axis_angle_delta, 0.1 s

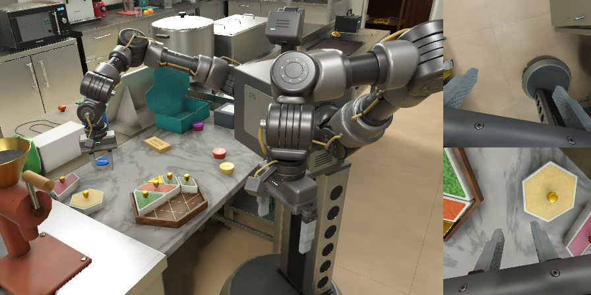R 585 -278 125, 0 1 -100, 97 -25 0, 40. L 423 440 312, 0 0 -100, 0 -100 0, 110. Base. Camera 801 861 789, -45 -75 -48, -85 52 -2

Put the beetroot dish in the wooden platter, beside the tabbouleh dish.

right position: -0.3 0.0 0.2; rotation: -0.22 -0.97 -0.05 0.2
left position: -0.3 0.1 0.1; rotation: -0.15 -0.99 -0.02 0.2
base: 3.3 0.0 -0.4
